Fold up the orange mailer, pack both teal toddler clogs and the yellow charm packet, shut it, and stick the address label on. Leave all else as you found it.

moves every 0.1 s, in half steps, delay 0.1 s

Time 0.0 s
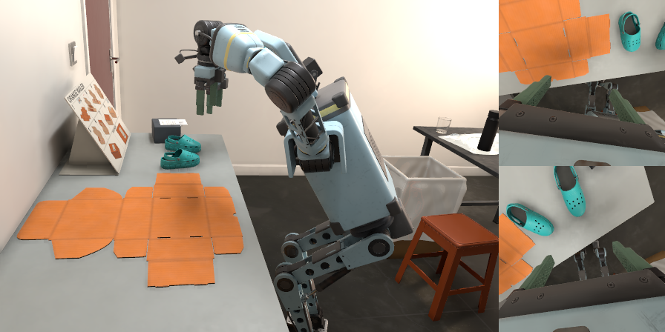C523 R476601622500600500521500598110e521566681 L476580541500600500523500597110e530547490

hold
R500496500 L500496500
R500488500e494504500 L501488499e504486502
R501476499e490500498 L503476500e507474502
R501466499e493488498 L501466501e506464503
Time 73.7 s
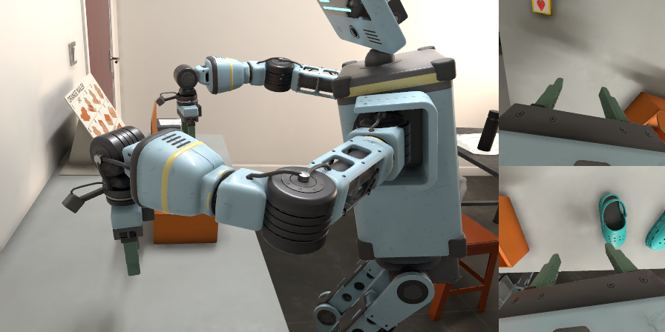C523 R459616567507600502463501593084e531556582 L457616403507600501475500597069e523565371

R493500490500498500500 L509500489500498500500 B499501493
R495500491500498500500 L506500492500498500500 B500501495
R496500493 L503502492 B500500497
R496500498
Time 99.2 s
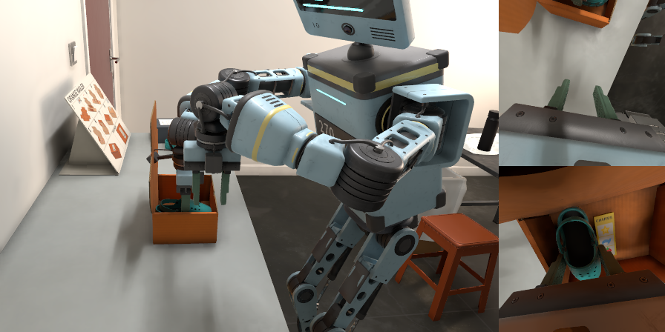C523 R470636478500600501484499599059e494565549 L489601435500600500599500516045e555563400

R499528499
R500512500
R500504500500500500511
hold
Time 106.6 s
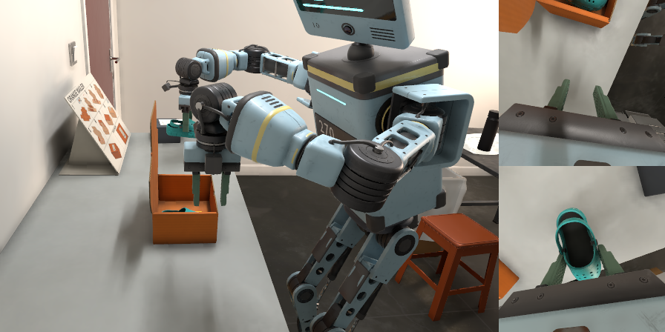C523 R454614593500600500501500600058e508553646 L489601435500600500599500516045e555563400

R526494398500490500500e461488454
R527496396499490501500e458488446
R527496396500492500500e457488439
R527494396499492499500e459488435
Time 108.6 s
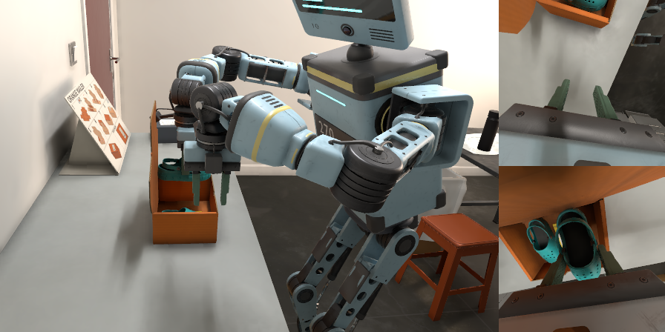C523 R465614506499600500484500599058e485551580 L488601435500600500599500516045e553563401

R498574504 L426470517518500502500
R499570501e500532494 L413464520521500502500
R499566501e502530493 L414466522521500502500
R500562500e502532493 L417466519520500504500
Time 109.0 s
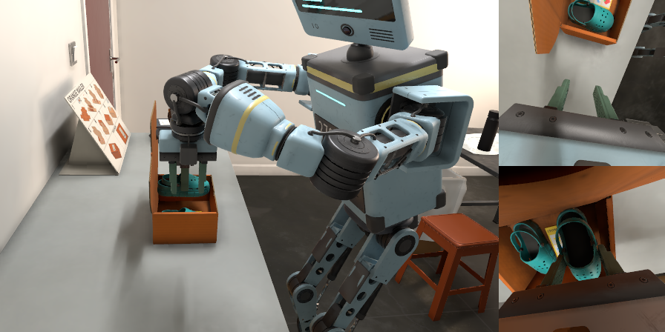C523 R465630506500600501484499599058e485559578 L471594439499599515599499516045e541559412

R501550501e500526494 L427472518518500502500
R500532500 L438476516515500502500
R500516500 L460482510508500503500
R500506500500500500511 L484494504
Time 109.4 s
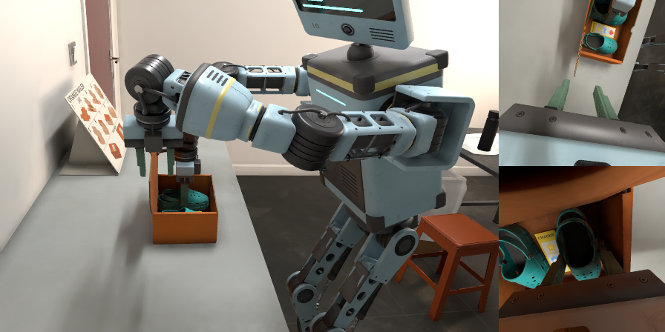C523 R465640506500600501484500599058e485564577 L456587443498596527599498516045e532554427

hold
R501500499
R500478500 L499500499
R500450500
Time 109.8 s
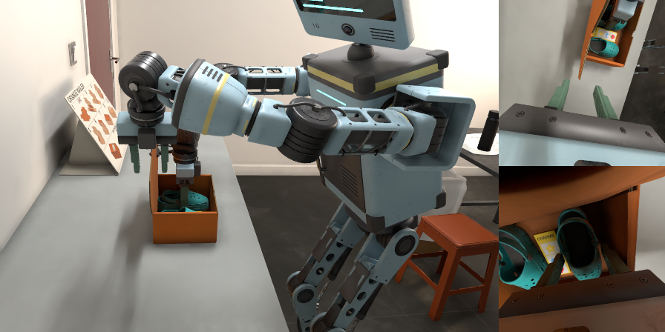C523 R465640506500600501484499599069e485563577 L455587443497596527599499516045e531554427

R500434500
R500432500
R498424507499496501500e499456517
R498416515494488503500e500450530
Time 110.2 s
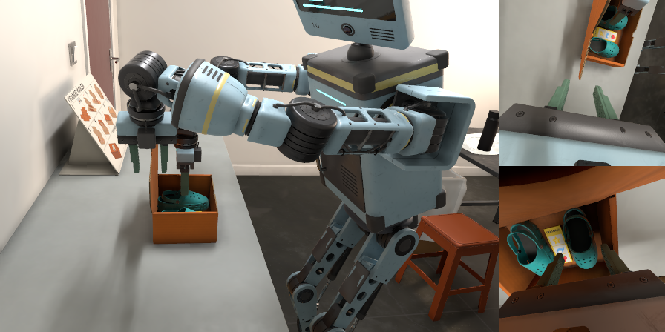C523 R465625506500600500483500599069e485555580 L455587443497596527599499516045e531554427

R496428525493478504500
R496448537490470507497
R495468542490466507500 L500502500501500499500
R494470541490466507497 L500500500
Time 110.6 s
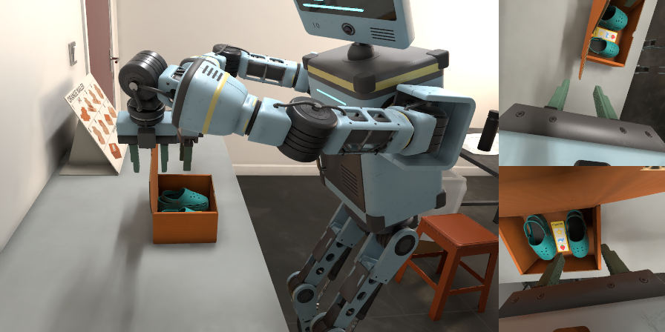C523 R464611513496600493465505594066e485549593 L455587443497596527599499516045e531554427

R494472538488466508500
R496474539488466508497
R495474542490466507500
R494474541488466505497
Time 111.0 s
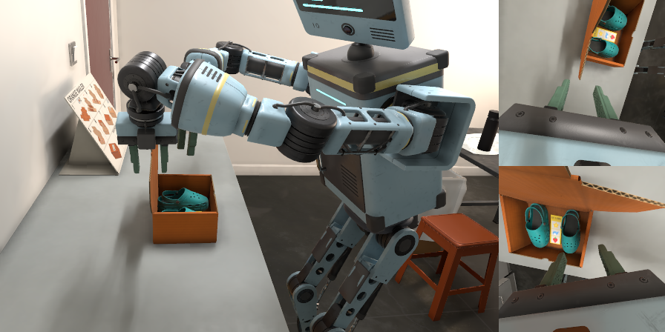C523 R463605522493598483441509580060e487548607 L455587443497596528599498516045e531554427

R496474539487466507500e517498560
R497474541488466508496
R496474539490466507500
R491474538490466507496
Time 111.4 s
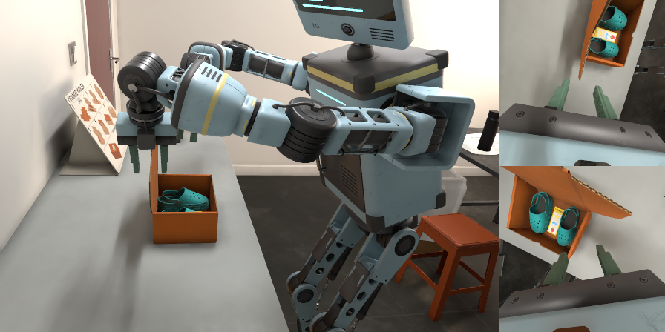C523 R462599531493596473422512561053e492549620 L455587443497596528599498516045e531554427

R486478532488466508500
R481480526488466508497
R475482520488466508500
R471484516488466508500
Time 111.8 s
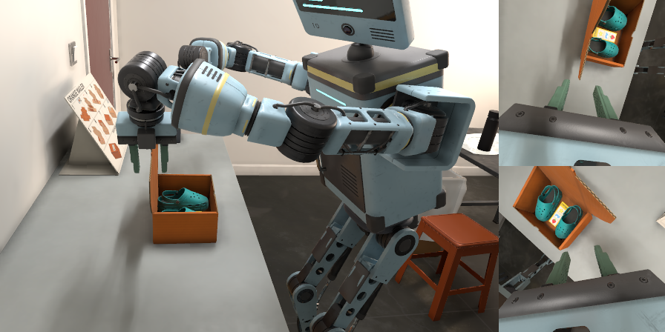C523 R459594538496593463408511537046e495551627 L455587443497596528599498516045e531554427

R466486510488466508500
R459488505488466508500
R455490501488466508500e491504484
R453492499490466507497
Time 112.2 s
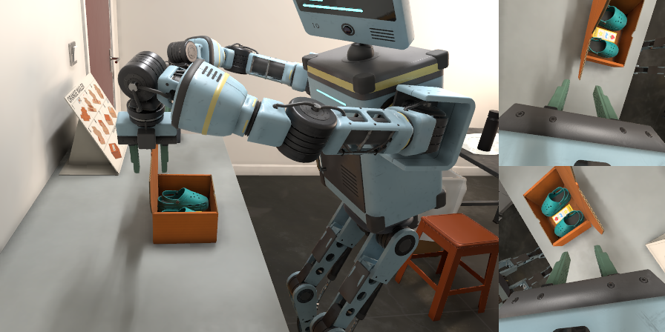C523 R450591540501589454401507511046e494553626 L455587443497596528599498516045e531554427

R452492498488466508500
R452492498488466508500
R467494500493476507500
hold
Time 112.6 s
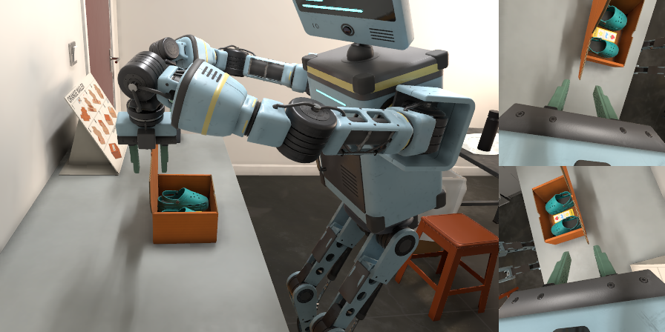C523 R440589540509585448401502486043e490555619 L455587443497596528599498516045e531554427

R500500500
hold
hold
hold
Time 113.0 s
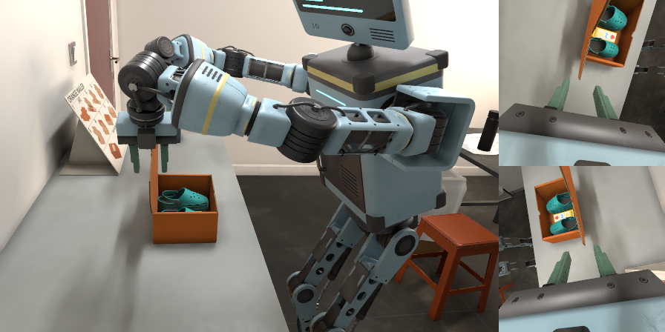C523 R440589540509585448401501484043e490555619 L455587443497596528599498516045e531554427

R496522487500496500500 L494524508500502500500
R494542476499492499500 L488550516500504500500
R497554467 L489562518500504500500
R503550468 L494556517
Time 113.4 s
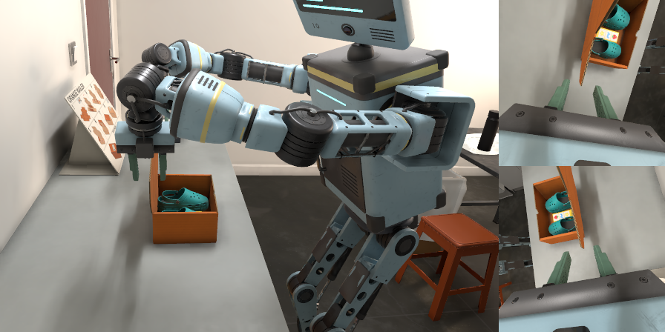C523 R439596535512584448402502480043e489559615 L453596445498596528599498514045e530558429

R507536478e496508490 L500540511
R505520487 L500522506
L500510503
hold
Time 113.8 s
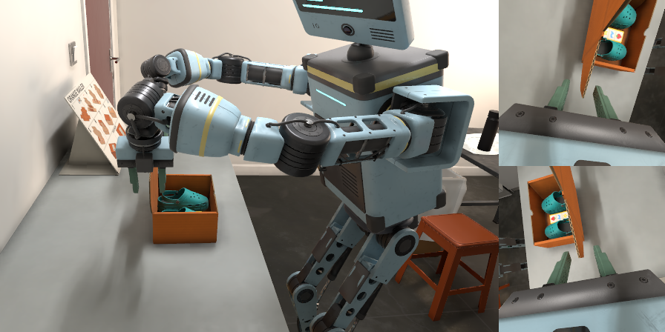C523 R440602532512585448402502480043e488561614 L453602447498596528599499514045e530562428

hold
R500500500500500500460 L501498499500500500460
R500500500500500500460 L501498499500500500460
R500500500500500500460 L500500500500500500460
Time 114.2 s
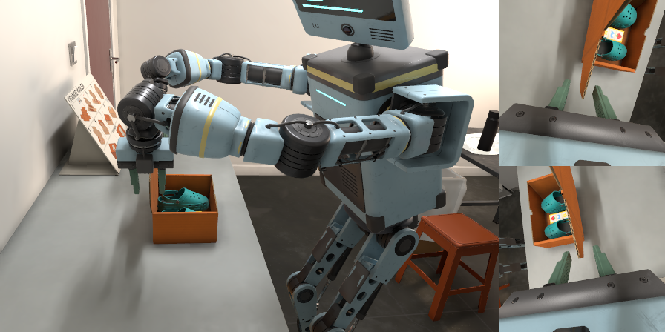C523 R440602532512585448402502480027e488561614 L453602447498596528599499514029e531562428

R500500500500500500473 L499500501500500500471
hold
L500500500
R501500501500502500500 L503500500500498500500
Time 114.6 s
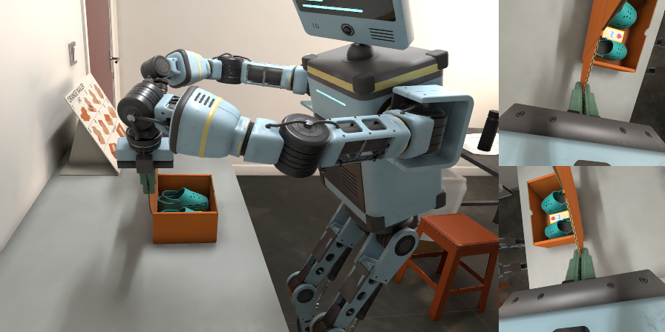C523 R440602532512584448402502480002e488561614 L453602447497596528599499514002e530562428

R508500500501514501500 L510500502499484499500
R517500501501528501500 L517500504497470500500e526508457
R523502501501534501500 L521500505499464501500
R523502501501536501500 L522500507499462501500
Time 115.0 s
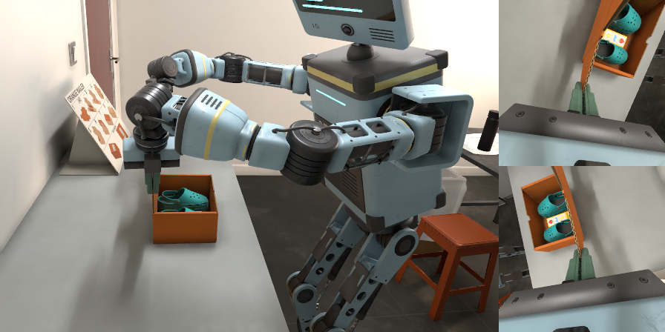C523 R443602532502585447400501498002e491560620 L457602448492596526595500532002e535564420

R521502499500536500500 L521500508499462499500
R521502499501534499500 L519500509499462499500
R521502497501534501500 L519500512499462501500
R523504495501534501500 L519500512499462501500
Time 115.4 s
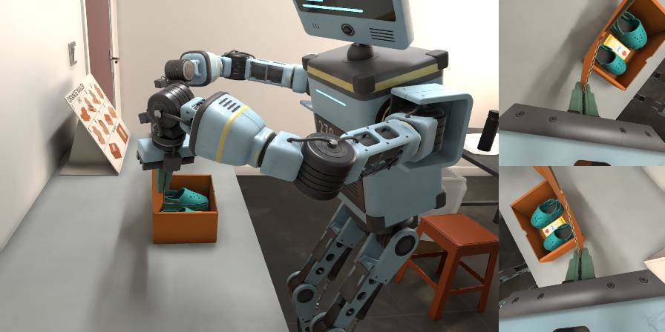C523 R448602532487585448403500525002e494558627 L461602450483596523582501558002e541567413

R521504494501536501500e505482509 L518500513499462501500
R520504492501536501500 L516502515499464501500
R520504490501534501500 L516502515500464503500
R520504490501534501500 L516502518500462503500e512498489
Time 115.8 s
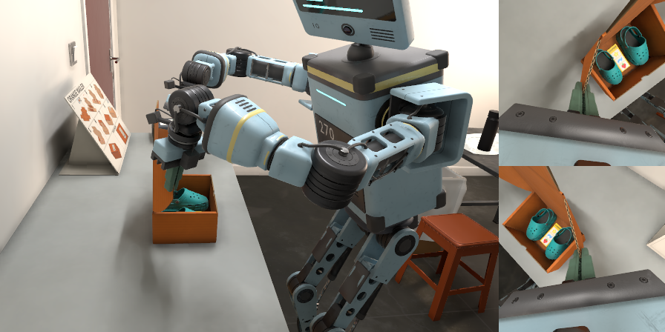C523 R452602530472584453413498550002e495555628 L466603454475595517562502578002e545569409

R520506490500534503500 L515502519500462503500
R519506488499534501500 L515502519500464503500
R518506487499534501500 L513504520501464504500
R519506485500536503500 L510504520501464504500
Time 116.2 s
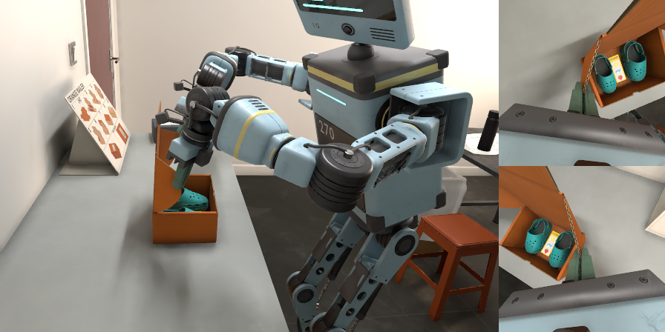C523 R457602527458582461429497571002e493554625 L469603458469594509538503593002e546569408

R518508484500536503500 L509504522501464504500
R516508485497534503500 L509504522501464507500
R515508484497534503500e483498455 L509506522501464507500
R512508484497534503500e482496448 L508506523501464507500
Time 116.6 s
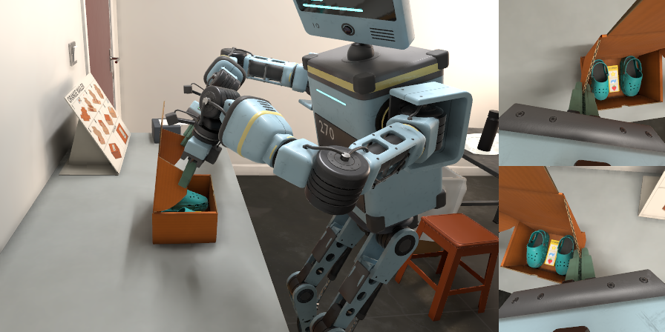C523 R461603524446579472451497587002e489555616 L471604463463593501510503599002e545570409

R513508482496534504500 L508508523502464511500
R513508482497534506500 L509512522504468516500e497510506
R513508482495534507500 L510514520502472520500
R513510485494532511500 L513520518502476526500
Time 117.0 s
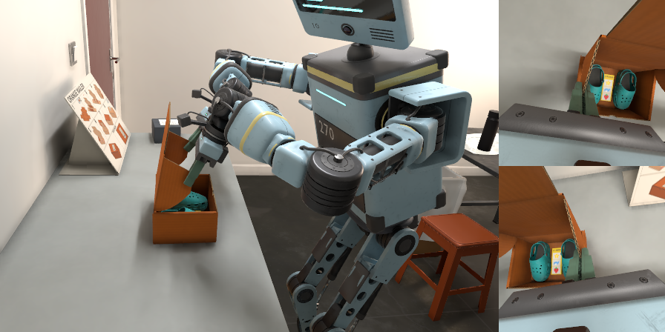C523 R464605520435575484475499597002e486556604 L473606467453588493485500599003e544573411

R516518488492528515500 L515530511499484531500
R517520489492522521500 L517534506496494534500
R519524497495514527500 L517540501493502534500
R518526502496504531500e498522469 L516540496490506528500
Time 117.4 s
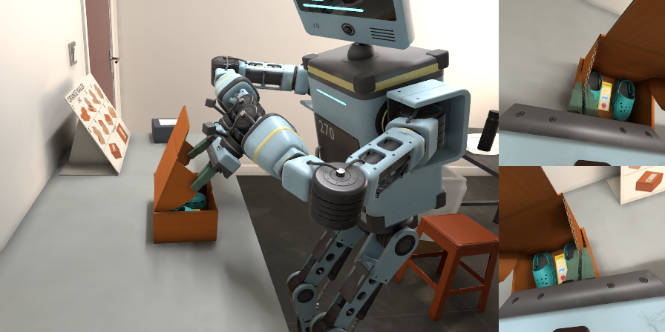C523 R467610518421561491490503599002e484562594 L477611469432572488479497598003e549580408

R515528505497498530500e500520476 L510528496492504515500
R514526506499496528500e499522479 L503516497497500503517
R508518506501496518500
R501506501
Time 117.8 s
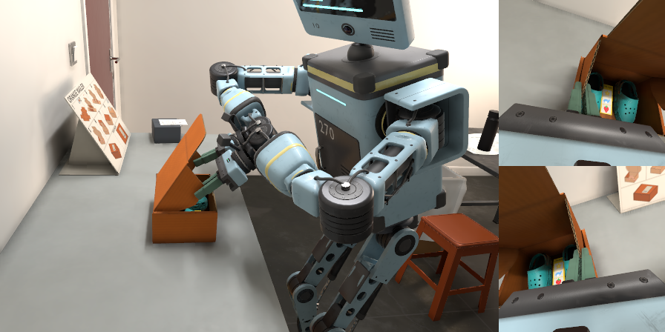C523 R470615519411545487487503599002e484566590 L478615469426566487481498598019e552584407

hold
L504494499500500497500
R500500500500500503500 L527468500496506496500
L548444496492512491500e509456478
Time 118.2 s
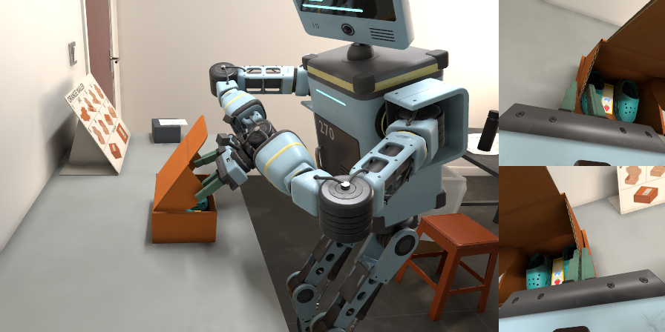C523 R470615519411545487487502599002e484566590 L481612469427567488483500599020e552582406

L547442489489518485500e512444475
L535452482485522481500
L526460478483524478500
L521464478483524478500
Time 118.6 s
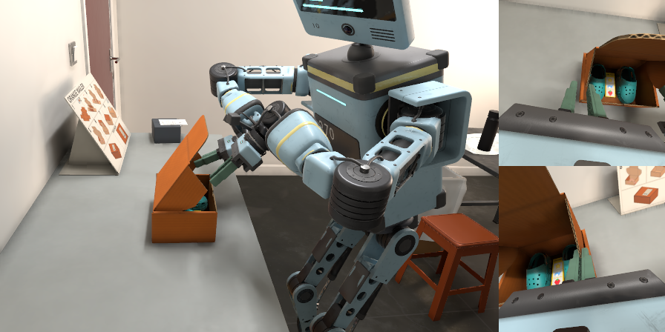C523 R470615519411544487487502599002e484566590 L489601465435575491499512599020e555570401

L515466481485524478500
L509464483485526478507
L506466486485528478500
L502466490487528480511
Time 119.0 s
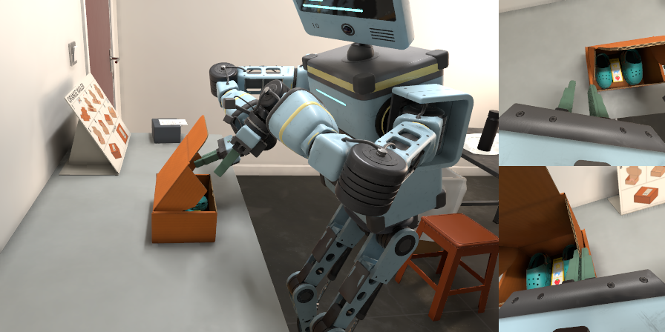C523 R470615519411544487487502599002e484566590 L492593462446584493522522595027e557562399

L495464494488526481500
L489464500490528480508
L486466502491528481500
L484464504491530481509
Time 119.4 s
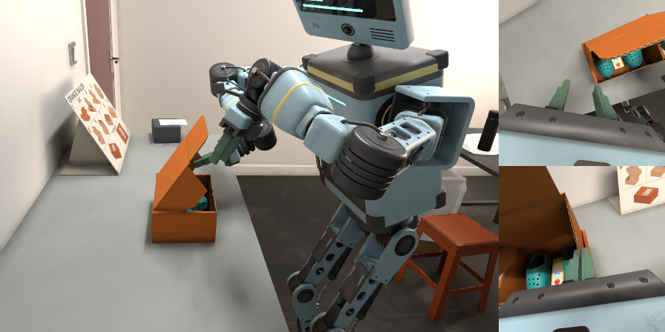C523 R470615519411544487487502599002e484566590 L490585461457590496545525586044e554556401

L481464503492530480500
L480464505492530480509
L481466506491528481500e473468527
L480468508492530483508
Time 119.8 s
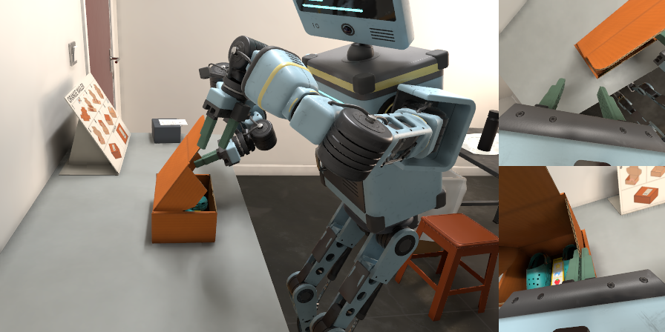C523 R470615519411544487487502599002e484566590 L486577462471596498566521572062e548550407

L477472510492530483500
L473476514492530483508e468468543
L465482524494532484500e468462548
L460490531496532484500e467462555
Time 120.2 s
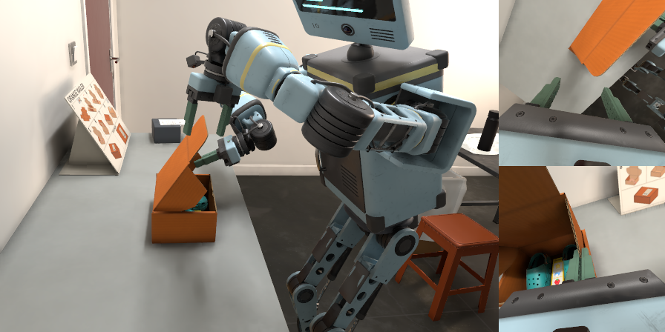C523 R470615519411544487486502599002e484566590 L479572466483599498584515553078e541542416

L453500541498532486500e459478565
L447504546499532487500e454492575
L445512553499532487500e452498587
L447510557499532487503
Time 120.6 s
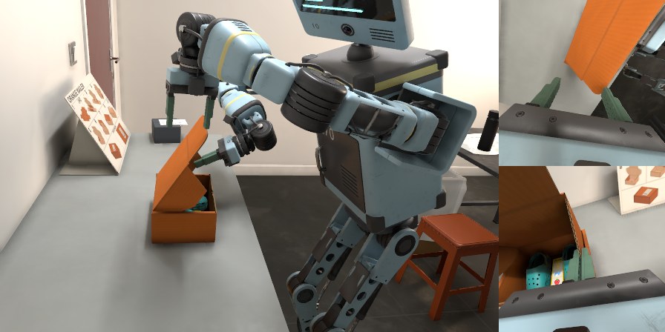C523 R470615519411544487487502599002e484566590 L468573476495600500595505530078e531539433

L463514572499526490500
L478518580500518494500
L491510552
L496504517500502500503
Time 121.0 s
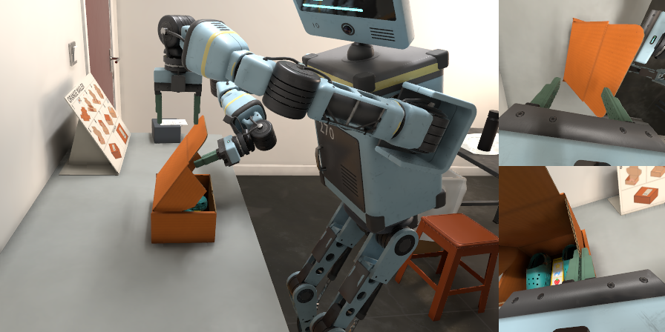C523 R470615519411544487487502599002e484566590 L462575490500600500599500516078e525540450

L500502500500500500503
hold
hold
hold
L515510502499502501500
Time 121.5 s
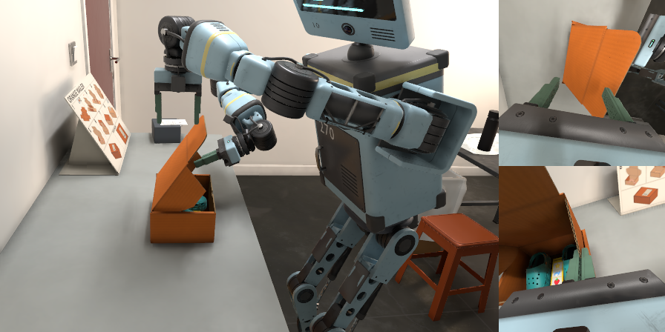C523 R470615519411544487487502599002e484566590 L462575490500600500599500516081e525540451

L532524503
L539532504
L537536504e509516459
L531544504
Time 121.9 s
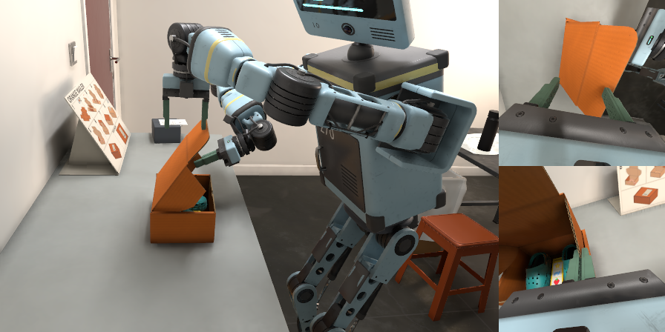C523 R470615519411544487487502599002e484566590 L469580491499600499599501515081e526544442

L522552504
L513554502
L503556500
L490552498
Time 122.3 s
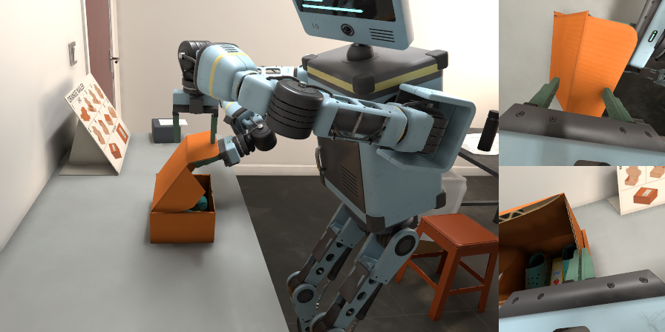C523 R470615519411544487487502599002e484566590 L473591492500600500599500515081e527550438

L483548496
L475544496500500503500
L472538496500500503480
L478532496
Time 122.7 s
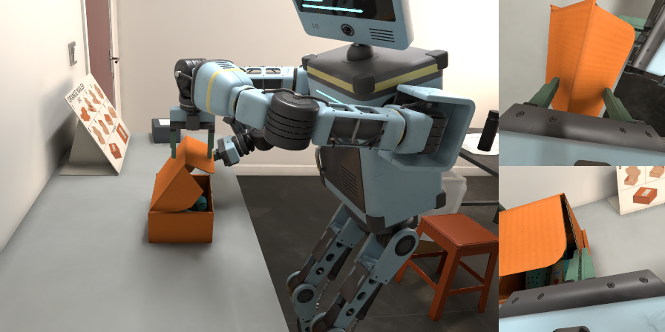C523 R470615519411545488488501599002e484566590 L470601491500600500599500514081e525555440

L485524498500500503477
L490524498498500510500
R500496497497498500516 L493522498498500515500e506502483
L496518498500500511500
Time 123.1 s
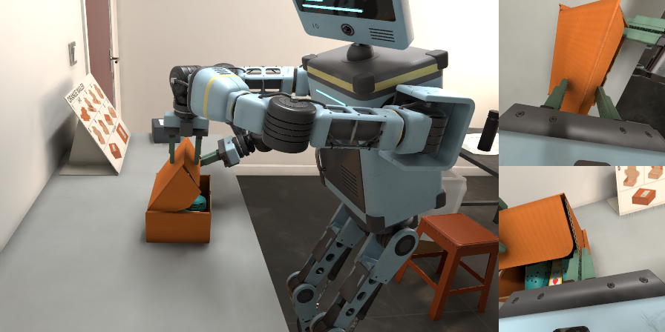C523 R470615519411543489488501599002e484566589 L466604491493600499599507514052e526555438

L497512500500498503497
L497508500
R506500500 L497508500500500500490
R534490504500500503500
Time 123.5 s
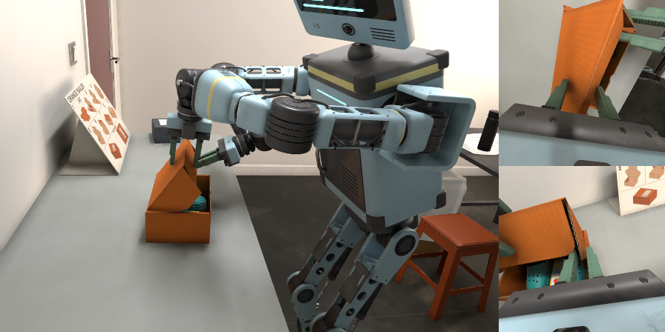C523 R470615519411544487487502599018e484566590 L466605491490599498598511514045e526555438

R558480512501500507500 L501506501501500499508
R538486511 L503506500
R510496505
L497502500500498500500
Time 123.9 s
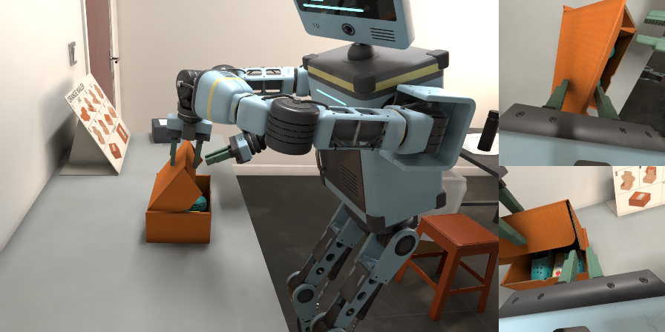C523 R479612521410541487487501599018e485567587 L467605491489599499598511514051e526556437

hold
hold
R500500500 L500500500
hold
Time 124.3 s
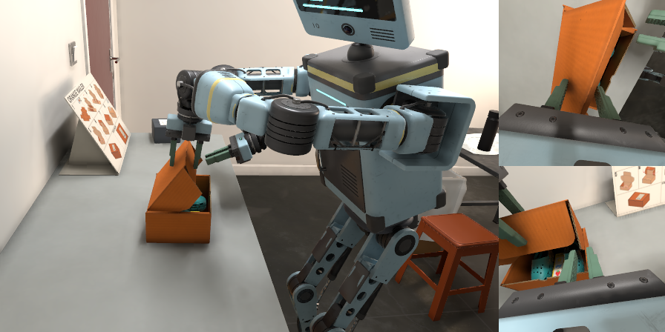C523 R478612521410541488487501599018e485567587 L466605491490599499598511515051e526556438

hold
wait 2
R486500540501498501512 L497508500498506507500
R468498581506496503500e504474596 L496516498498510515500
R455494593510492505500e512458614 L501522499496506522500
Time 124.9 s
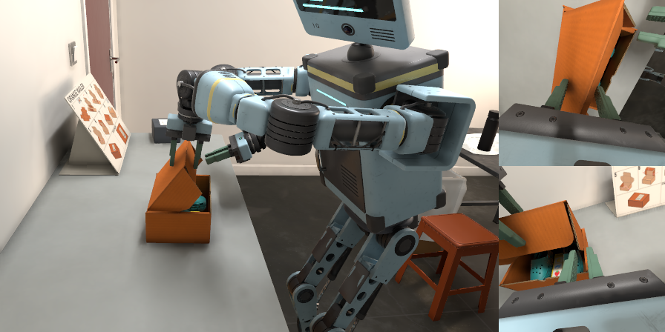C523 R476612527409540487486500599029e485565598 L466606491486599499598514512051e527556436

R445490585517488506500e522452616 L510526499495502527500
R443492583522484509500 L513528499496500528500
R444494584525482512500e550486628 L513528499497500530500
R452496587525482512500e569514637 L511530500496500528500
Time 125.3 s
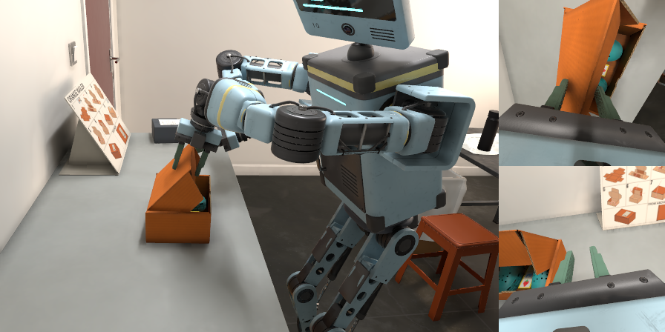C523 R465610546408536483476485596030e493557624 L469610491466594496593534509051e530558428

R459498592524484511500e590530640 L510530499496500528500
R471498595524484511500e608530632 L507530499497500527500
R483502600525482512500e622526618 L507532499497500527500
R496500599524482511500 L507532499496500528500
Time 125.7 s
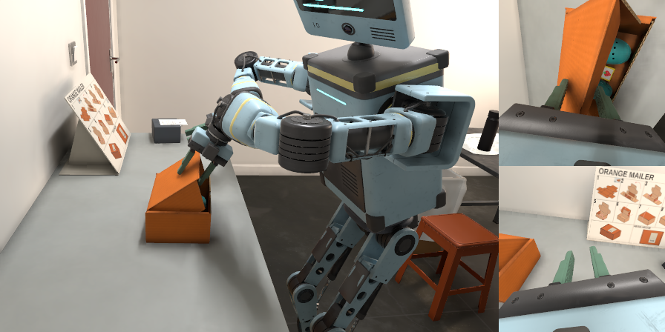C523 R457609566408532478467465588030e516564653 L471616491447584495584554508051e533562425

R506498601521484511500 L507528499498500524503
R516500600521486511500 L513516499500500503500
R520502598521486511500 L520504501502500482507
R509500598521484511500 L521500502504500469500
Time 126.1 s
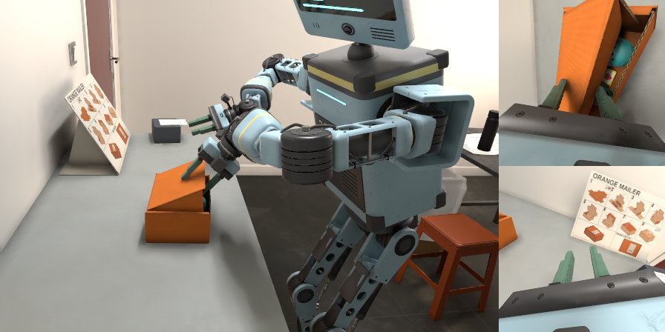C523 R459609588408528472461448576030e546564668 L474620491439579494579561507062e533564423

R497500600521482511500e614502520 L517500501504500463509
R493500599522482509500e600508511 L515504502503500462500
R493500599524484511500e583520502 L515504502504500463507
R492500597522484512500 L518510502504500463500
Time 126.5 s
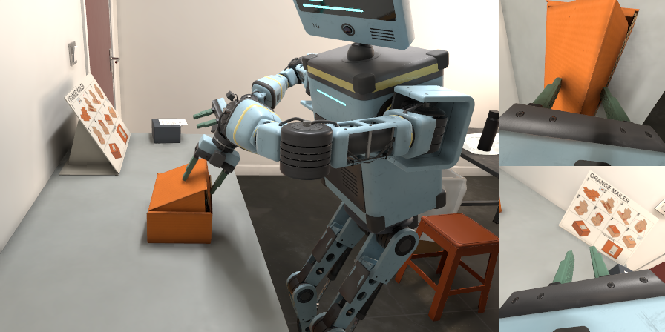C523 R459609611410526465457432560030e568565671 L477620492462592496592538509079e532562425

R492502600522482509500 L518514502503500465500
R493502599522482509500 L515520502501500472500
R493502599524482511500 L510524502502500482500
R493502593522482512500 L504526502502500490500e497508506
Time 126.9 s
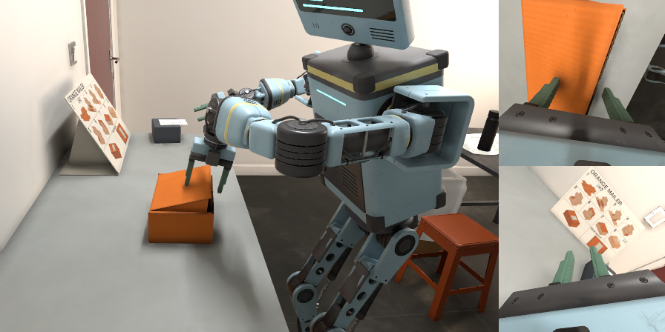C523 R457609633413525458457419541030e581584667 L481622492483599498598517510081e531564428

R492502594522482512500 L503524500
R492500597524484511500 L500518500
R492500597524484511500e462518497 L499516499
R492502597524482511500e452500504
